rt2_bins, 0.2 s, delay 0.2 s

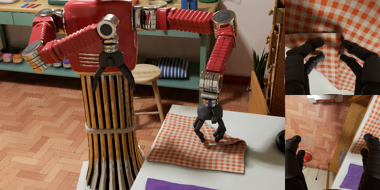R 463 93 1022, 0 0 -100, 0 100 0, 126, tips 18 -74 147, 18 74 147, -18 74 147, -18 -74 147. L 531 455 823, 0 1 -100, 5 -100 -1, 36, tips 19 26 146, 18 -26 146, -18 -26 147, -18 26 146. Camera 1802 271 1699, -88 -5 -47, -3 100 -4

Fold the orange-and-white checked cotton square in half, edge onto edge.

0 128 128 128 128 128 128 0 128 128 128 128 128 128 128 128 128 128 128 128 128 127 127 128 128 128 181 128 128 128 128 128 128 128 128 128 128 128 128
